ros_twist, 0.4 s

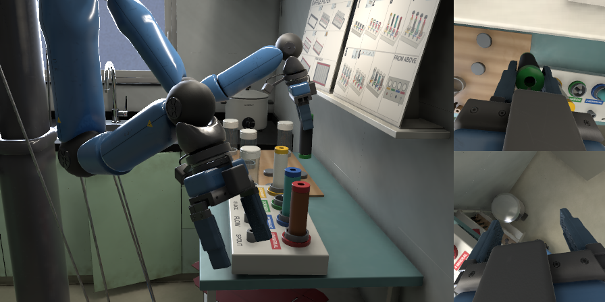R 377 -486 177, 34 -32 -88, -68 -73 0, 94. L 626 121 228, 29 -2 -96, -7 -100 0, 39. Base. Camera 310 -1028 486, 7 96 -28, 100 -7 2

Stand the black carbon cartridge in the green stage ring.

right_twist: {linear: {x: 0.000, y: 0.000, z: 0.000}, angular: {x: 0.00, y: 0.00, z: 0.00}}
right_gripper: {position: 0.094}
left_twist: {linear: {x: -0.080, y: -0.207, z: 0.066}, angular: {x: -0.02, y: -0.07, z: -0.48}}
left_gripper: {position: 0.027}
cmd_vel: {linear: {x: 0.000, y: 0.000}, angular: {z: 0.000}}
